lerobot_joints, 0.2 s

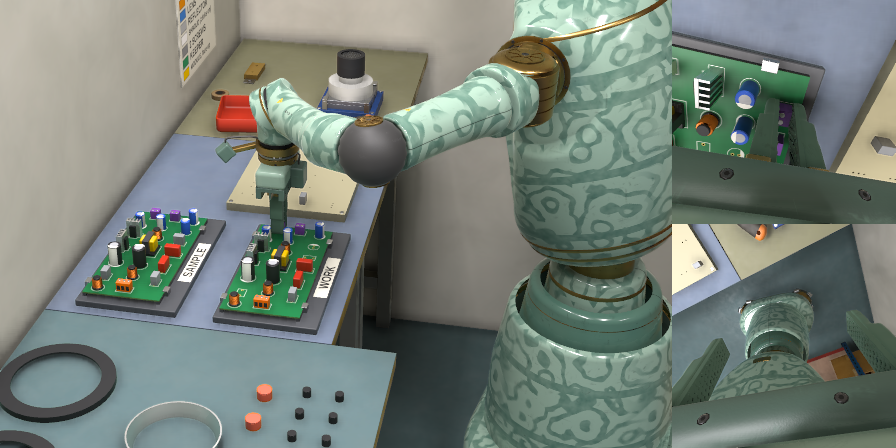R joints 145 36 -89 113 -94 123 -142, 402 -129 301, 0 0 -100, 0 -100 0, 110. L joints 108 71 -102 114 115 -96 84, 476 354 19, 0 0 -100, 20 -98 0, 11. Torso joints 178. Base. Camera -228 1787 953, 33 -80 -51, -92 -39 1
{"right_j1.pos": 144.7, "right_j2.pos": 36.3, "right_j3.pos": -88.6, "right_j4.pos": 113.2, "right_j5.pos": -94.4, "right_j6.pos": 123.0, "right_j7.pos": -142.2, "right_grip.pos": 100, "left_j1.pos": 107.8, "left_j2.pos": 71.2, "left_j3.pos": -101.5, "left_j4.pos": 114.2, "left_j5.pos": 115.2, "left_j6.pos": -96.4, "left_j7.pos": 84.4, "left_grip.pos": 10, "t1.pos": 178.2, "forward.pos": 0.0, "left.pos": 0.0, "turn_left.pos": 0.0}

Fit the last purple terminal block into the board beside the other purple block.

{"right_j1.pos": 144.7, "right_j2.pos": 36.3, "right_j3.pos": -88.7, "right_j4.pos": 113.1, "right_j5.pos": -94.4, "right_j6.pos": 123.0, "right_j7.pos": -142.3, "right_grip.pos": 100, "left_j1.pos": 107.5, "left_j2.pos": 71.1, "left_j3.pos": -101.5, "left_j4.pos": 114.0, "left_j5.pos": 115.0, "left_j6.pos": -96.0, "left_j7.pos": 84.1, "left_grip.pos": 0, "t1.pos": 178.0, "forward.pos": 0.1, "left.pos": -0.1, "turn_left.pos": 0.0}
